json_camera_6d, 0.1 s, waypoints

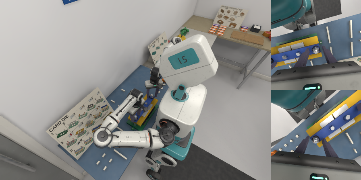R 136 48 1136, -2 66 75, -98 13 -14, 60. L 3 199 1000, -1 66 75, -64 57 -52, 60. Base. Camera 1896, 2 -66 -75
{"right": {"position": [0.136, 0.048, 1.136], "rotation": [0.187, 0.737, -0.650, -0.982, 0.130, -0.135], "gripper": 0.060}, "left": {"position": [0.003, 0.199, 1.000], "rotation": [0.772, 0.482, -0.415, -0.635, 0.573, -0.517], "gripper": 0.060}, "base": [0.000, 0.000, 0.000]}

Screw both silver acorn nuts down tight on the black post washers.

{"right": {"position": [0.140, 0.026, 1.118], "rotation": [0.193, 0.737, -0.648, -0.981, 0.135, -0.139], "gripper": 0.060}, "left": {"position": [-0.001, 0.185, 0.975], "rotation": [0.778, 0.476, -0.410, -0.628, 0.578, -0.521], "gripper": 0.060}, "base": [0.000, 0.000, 0.000]}
